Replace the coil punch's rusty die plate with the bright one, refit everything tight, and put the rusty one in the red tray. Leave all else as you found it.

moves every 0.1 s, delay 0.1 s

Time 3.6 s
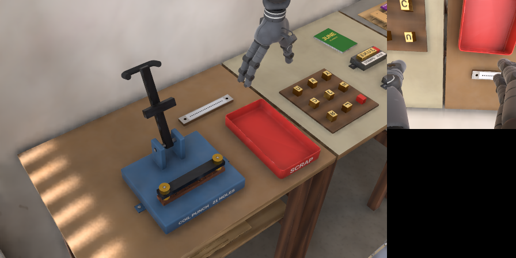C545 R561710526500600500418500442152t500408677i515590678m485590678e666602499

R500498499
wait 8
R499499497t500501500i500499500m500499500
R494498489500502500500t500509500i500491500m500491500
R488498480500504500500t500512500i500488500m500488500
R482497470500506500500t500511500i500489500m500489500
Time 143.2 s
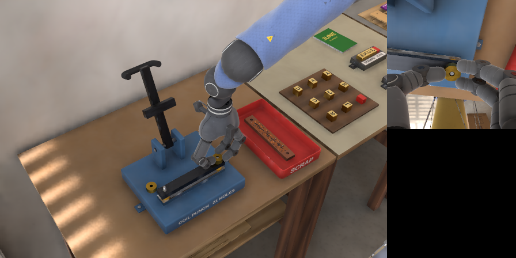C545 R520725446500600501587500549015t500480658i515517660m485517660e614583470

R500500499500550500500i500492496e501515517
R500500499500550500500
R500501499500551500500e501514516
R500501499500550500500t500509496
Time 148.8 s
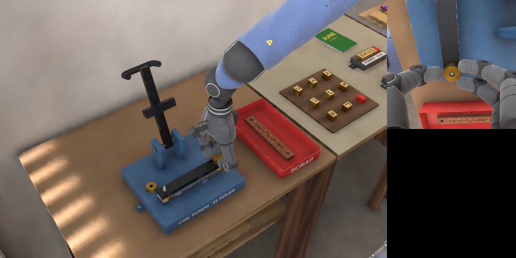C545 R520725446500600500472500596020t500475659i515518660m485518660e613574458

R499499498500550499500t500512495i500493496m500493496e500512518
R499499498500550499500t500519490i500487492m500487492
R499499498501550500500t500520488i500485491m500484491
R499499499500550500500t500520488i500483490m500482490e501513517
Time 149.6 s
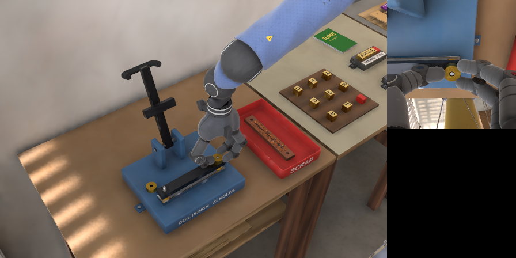C545 R520725446500600500590500543017t500479658i515518660m485518660e614583471

R500500499500550500500e501514516
R500500499500550500500
R500500499500550500500e501514515
R500500499500550500500
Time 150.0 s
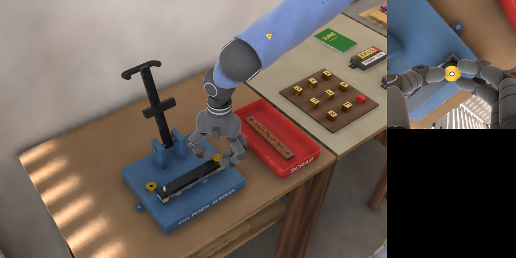C545 R520725446500600500593500462017t500479658i515518660m485518660e615589478

R500500499500551500500e500515514
R500500499500551500500
R500500499500550499500
R500500499500550499500e499514512
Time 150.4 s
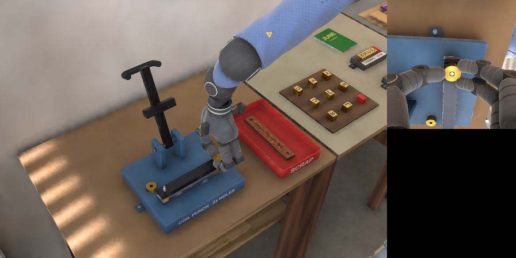C545 R520725446500600500541500409017t500479658i515518661m485518661e615596484

R500500499501550500500
R500500499501550500500e500513511
R500500499500549500500
R500500499500548499500e499513510
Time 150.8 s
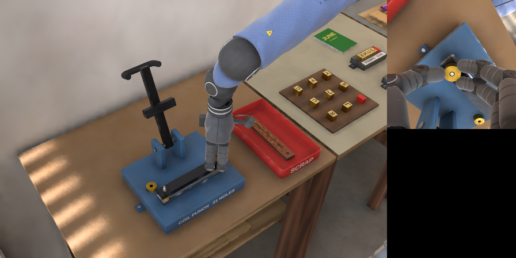C545 R521725446500600500470500405017t500479658i515518661m485519661e616601489

R499500499500548499500
R498500500501549499500t500519489i500485490m500479488e497512508
R498500501501550499500
R498500501500550499500t500518490i500488491m500478488e498512508
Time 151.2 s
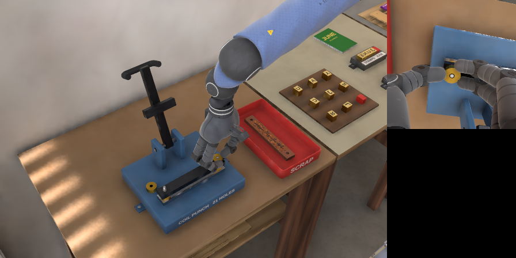C545 R521725445500600500415500447015t500480658i515513660m485521661e615606492

R498499502500550499500
R498499502501550499500t500517491i500492493e498511507
R498499503500549499500i500493493m500480490
R499498503500535500500t500515491i500497497m500481491
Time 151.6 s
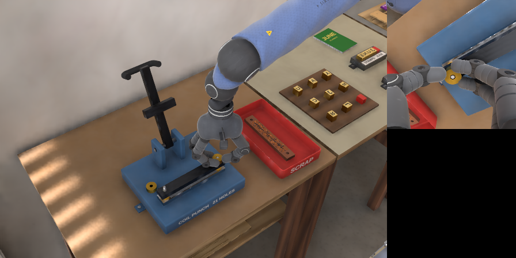C545 R520725445500600500401500516010t500481658i515506655m485521661e614611495

R500499503500517500500t500514492i500503503m500482491e502504503
Rt500513492i500503502m500483491
Rt500512493m500483492
Rt500510494m500485493
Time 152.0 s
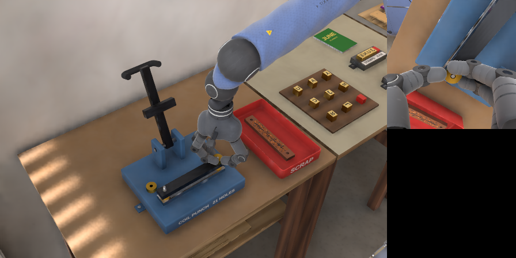C545 R520725445499600501407499538009t500481658i515503653m485522662e614611495

R500499503t500505498i500502501m500493497
R500498503t500499500i500501500m500501500
R500492503t500498500i500502500m500502500
R500484503t500497500i500504500m500503500
R497478502500491500500t500496500i500505500m500504500
R493479496499478500500t500491500i500517503m500508499e500485490
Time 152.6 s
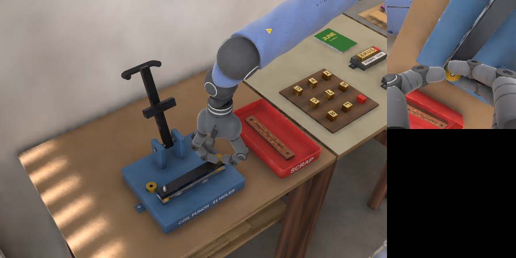C545 R520722446500600501408500538013t500479658i515505653m485523662e615610495

R487485491500466500500t500493500i500518505m500505498e492484486
R484491490500457500500i500517505m500502498e488486485
R483494490500452500500i500510504m500499499e487488484
R484495491500451500500t500500501e488488484
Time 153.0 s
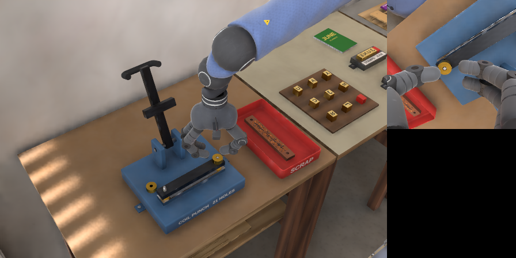C545 R515716443500600500401500484033t500471658i515523658m485529660e611601487

R484494490500451501500i500503501e488487483
R484494490500452501500e488487483
R484496490500452501500e488488482
R483497490500450501500e487488481
